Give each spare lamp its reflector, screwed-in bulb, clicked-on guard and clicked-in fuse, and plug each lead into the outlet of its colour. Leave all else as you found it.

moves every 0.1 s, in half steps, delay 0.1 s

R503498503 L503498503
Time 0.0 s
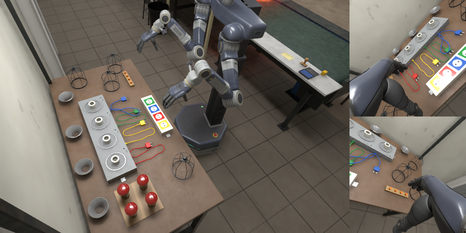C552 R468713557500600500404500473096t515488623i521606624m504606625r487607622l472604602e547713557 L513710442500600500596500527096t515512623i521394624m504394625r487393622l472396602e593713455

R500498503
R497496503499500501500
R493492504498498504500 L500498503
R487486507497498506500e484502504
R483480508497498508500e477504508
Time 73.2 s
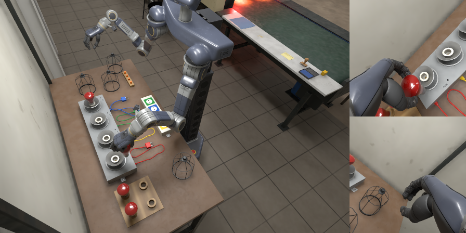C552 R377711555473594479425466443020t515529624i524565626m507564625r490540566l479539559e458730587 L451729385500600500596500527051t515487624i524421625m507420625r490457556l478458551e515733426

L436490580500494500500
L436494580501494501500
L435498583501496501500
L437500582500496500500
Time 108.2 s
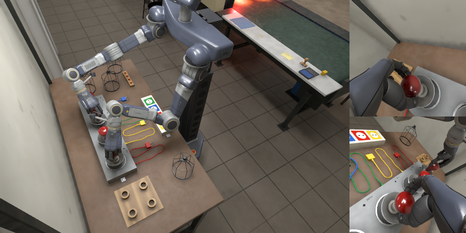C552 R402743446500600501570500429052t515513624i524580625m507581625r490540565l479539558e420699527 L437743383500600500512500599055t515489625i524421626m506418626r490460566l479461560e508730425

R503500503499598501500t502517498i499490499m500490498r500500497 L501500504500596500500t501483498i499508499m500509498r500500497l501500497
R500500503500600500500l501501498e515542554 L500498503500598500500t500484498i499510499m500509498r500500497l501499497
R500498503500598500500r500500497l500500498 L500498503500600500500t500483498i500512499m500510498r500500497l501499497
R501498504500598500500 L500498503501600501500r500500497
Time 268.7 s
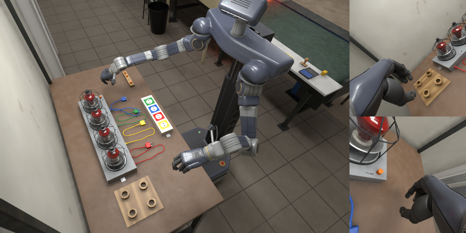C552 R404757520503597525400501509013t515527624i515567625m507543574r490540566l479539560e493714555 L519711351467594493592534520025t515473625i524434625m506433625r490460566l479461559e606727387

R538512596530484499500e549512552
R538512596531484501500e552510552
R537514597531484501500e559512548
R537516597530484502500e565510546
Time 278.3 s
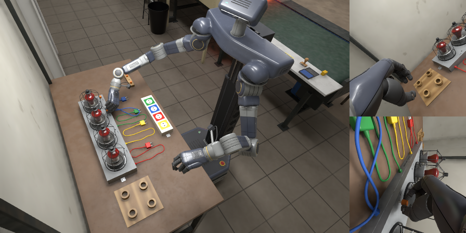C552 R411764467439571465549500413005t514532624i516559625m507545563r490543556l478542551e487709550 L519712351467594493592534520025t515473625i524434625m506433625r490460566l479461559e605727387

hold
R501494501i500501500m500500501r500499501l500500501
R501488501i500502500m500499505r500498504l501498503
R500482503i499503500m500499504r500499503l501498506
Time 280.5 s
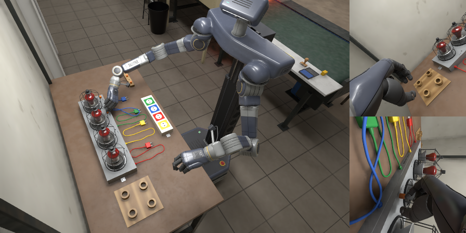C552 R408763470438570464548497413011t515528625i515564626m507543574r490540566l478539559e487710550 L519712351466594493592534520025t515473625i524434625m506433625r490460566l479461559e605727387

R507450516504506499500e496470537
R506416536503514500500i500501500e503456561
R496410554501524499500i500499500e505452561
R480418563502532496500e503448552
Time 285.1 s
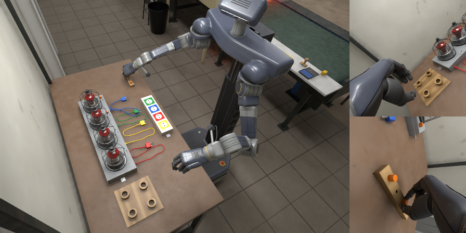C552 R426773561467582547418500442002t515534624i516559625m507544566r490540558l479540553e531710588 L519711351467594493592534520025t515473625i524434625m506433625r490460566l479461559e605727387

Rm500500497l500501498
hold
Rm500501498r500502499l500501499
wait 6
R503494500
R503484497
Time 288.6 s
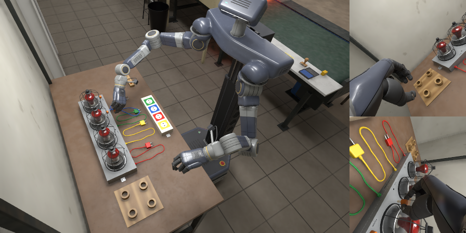C552 R428747450451582472549500413002t515534624i516559625m507545563r490543556l478542551e479690553 L519712351467594493592534520025t515473625i524434625m506433625r490460566l479461559e605727387

R501552428500472503500
R501560449500480503500
R502546476500488500500
R502524496
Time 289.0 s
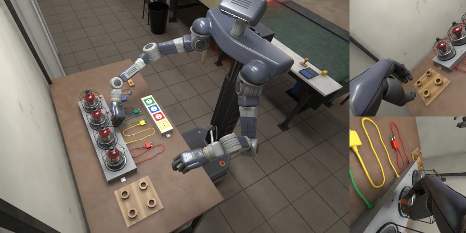C552 R428759435457582463565500424002t515534624i516559625m507545563r490543556l478542551e477699532 L519712351467594493592534520025t515473625i524434625m506433625r490460566l479461559e605727387

R500508506
hold
R500498503
hold
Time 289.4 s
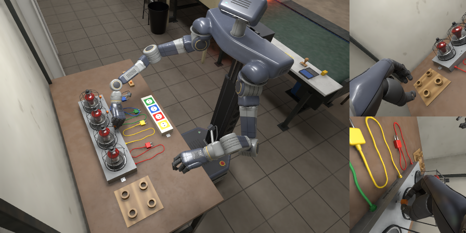C552 R428761435457582462566500425002t515534624i516559625m507545563r490543556l478542551e478701530 L519711351467594493592534520025t515473625i524434625m506433625r490460566l479461559e606727387

hold
R501498501
hold
R500498503
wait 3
R503498500
R503498500501500499500
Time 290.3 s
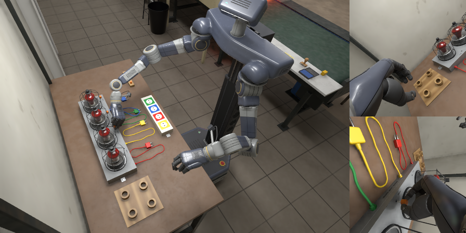C552 R428761435457582462566500425002t515534624i516559625m507545563r490543556l478542551e478701530 L519712351467594493592534520025t515473625i524434625m506433625r490460566l479461559e605727387

R503500500
R501504501
R503506503
R503508503
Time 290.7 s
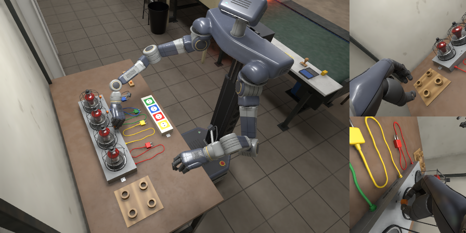C552 R428762435458583463566500425002t515534624i516559625m507545563r490543556l478542551e478701529 L519712351467594493592534520025t515473625i524434625m506433625r490460566l479461559e605727387

R500508503
R501506501
hold
hold
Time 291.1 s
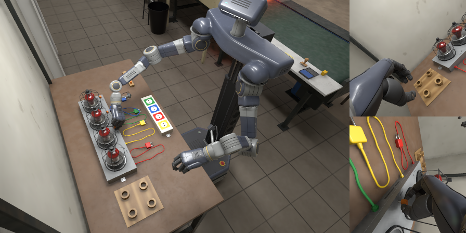C552 R428763435458583463566500425002t515535624i516559625m507545563r490543556l478542551e478702528 L519711351467594493592534520025t515473625i524434625m506433625r490460566l479461559e605727387

hold
Rt501507498i501493498
Rt501500500i500499500
Rt500498500i500501500
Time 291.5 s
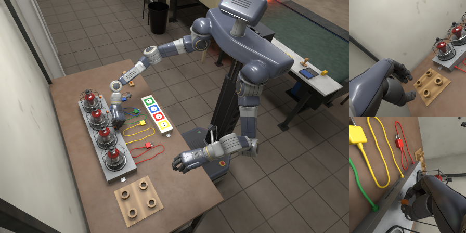C552 R428763435458583463566500425003t515534624i516559626m507545563r490543556l478542551e478702528 L519712351467594493592534520025t515473625i524434625m506433625r490460566l479461559e605727387

Rt500497500i500503500
Rt500497500i499504500
hold
Rm500499504r500500503l501498502
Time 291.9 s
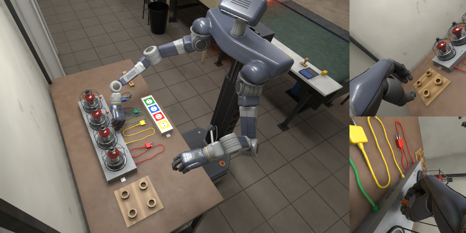C552 R428764435458583463566500425008t515531624i515563626m507545563r490543556l478542551e478702528 L519712351467594493592534520025t515473625i524434625m506433625r490460566l479461559e605727387

Rr500499504l501497503
Rm500499508r500497504l500500504
Rr500498505l500499504
R501496501r500499505
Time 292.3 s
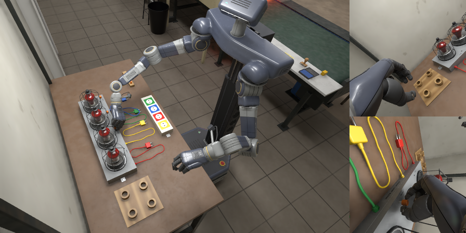C552 R428764435458583463566500425009t515530624i515564626m507543569r490540560l478540555e478702528 L519711351467594493592534520025t515473625i524434625m506433625r490460566l479461559e605727387

R501490501m499500502r500501503l500500502
R501482504m499500502r500500502l501500502e491484503
R498474507m500500502r500500502e490478507
R493478513m500500502l500500502e494488505
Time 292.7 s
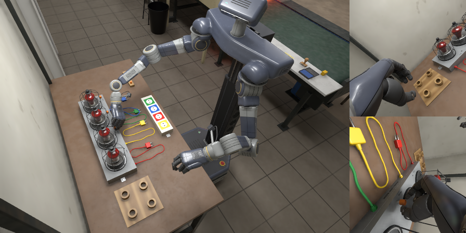C552 R428761435458583463566500425009t515530624i515564626m506543573r490540565l479539558e478700529 L519712351467594493592534520025t515473625i524434625m506433625r490460566l479461559e605727387

R488492519l500500501
R485506519l500500501
R494520511
R501528504i500500499
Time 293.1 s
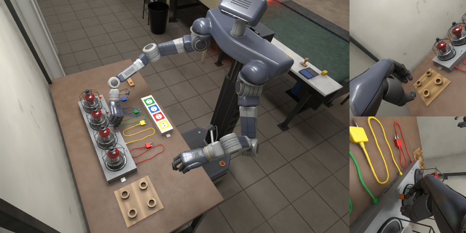C552 R425760438458583463566500425009t515530624i515564626m506543574r490540566l479539559e477699530 L519711351467594493592534520025t515473625i524434625m506433625r490460566l479461559e605727387

R503534503
R503538506
R504542507i500498500
R503544509
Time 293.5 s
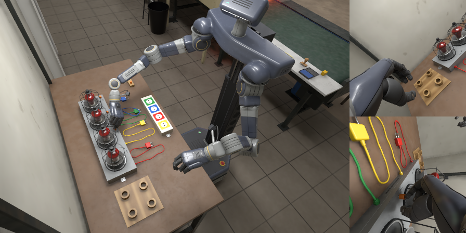C552 R425762438457582461566498425009t515530624i515565625m506543574r490540566l479539560e478701529 L520711351466594493592534520025t515473625i524434625m506433625r490460566l479461559e605727387

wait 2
Ri500499501
hold
R500532506t500497500i500502501
R500524506
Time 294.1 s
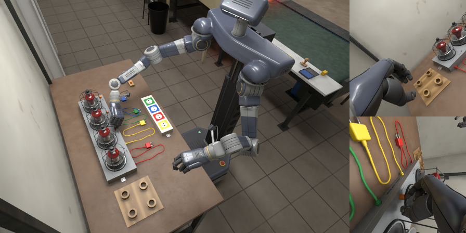C552 R425763438458581460566497425008t515530624i515564625m506543574r490540566l479539560e478702529 L520711351466594493592534520025t515473625i524434625m506433625r490460566l479461559e605727387

R501512504i500503501
R503498500
R507468502506502500500i500503501
R513426507503506500500i500503500e486460538
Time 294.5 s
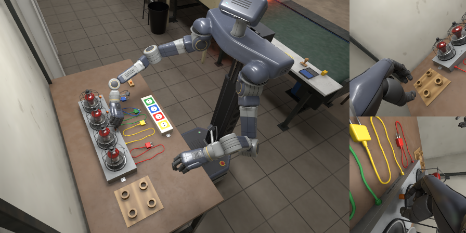C552 R425763438458583462566499425012t514527624i515565626m506543574r490540566l479539560e478701529 L519712351467594493592534520025t515473625i524434625m506433625r490460566l479461559e605727387

R515396510501512501500i500500499e483440552
R513390507500520500500e485434545
R506392503500526500500e486430532
R503394503500528500500e489424527
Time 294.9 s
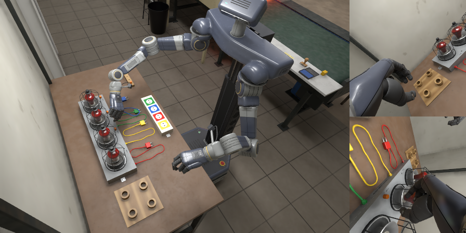C552 R427743439455583467558500419013t514527624i515566625m506543574r490540566l479539560e475690539 L519711351467594493592534520025t515473625i524434625m506433625r490460566l479461559e605727387

R508398514500530500500e493412531
R515404536500534500500e503406547
R522422559499536501500e517410558
R529448580497534500500e531416570
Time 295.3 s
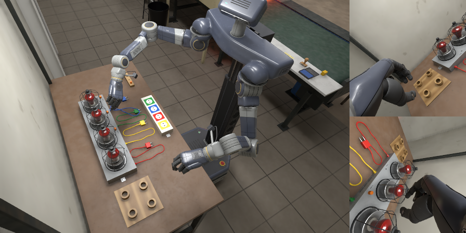C552 R428721443448583479538501407013t514527624i515566625m506543574r490540566l479539560e474670548 L519712351467594493592534520025t515473625i524434625m506433625r490460566l479461559e605727387

R534472594499532499500e542430576
R537490600500530497500e547464579
R535500599499528499500e550494579
R533502599500526500500e556494577
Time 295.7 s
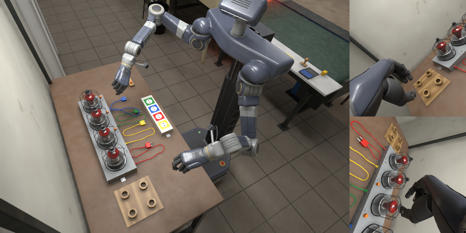C552 R435713463444582492514500401013t514527624i515566625m506543574r490540566l479539560e483656565 L519711351467594493592534520025t515473625i524434625m506433625r490460566l479461559e605727387

R530508601500528500500
R526518600501530499500
R520528597501530499500
R512540594500528500500
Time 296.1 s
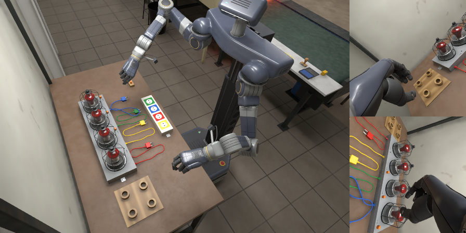C552 R441715486443582504493500400013t514527624i515566625m506543574r490540566l479539560e497655581 L519711351467594493592534520025t515473625i524434625m506433625r490460566l479461559e605727387

R503552591500528500500
R498562585500528500500
R494568580503528500500
R489572576503528500500
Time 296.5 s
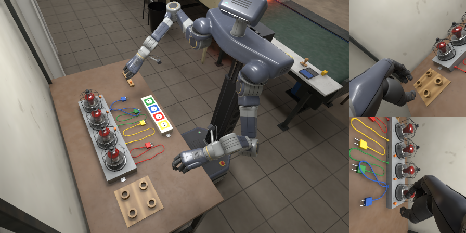C552 R442727506446582516471499404013t514527624i515566625m506543574r490540566l479539560e509665592 L519711351467594493592534520025t515473625i524434625m506433625r490460566l479461559e605727387

R488572575500526500500
R488572575500526500500
R489572576501528501500e544568505
R489574576501528501500
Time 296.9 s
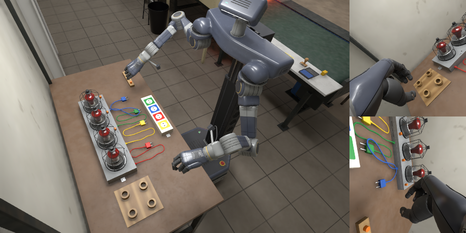C552 R440741521449582525455500411013t514527624i515566625m506543574r490540566l479539560e519681596 L519711351467594493592534520025t515473625i524434625m506433625r490460566l479461559e605727387

R489574573500526500500
R488574569500524500500
R491574552501518501500
R498574530501510501500
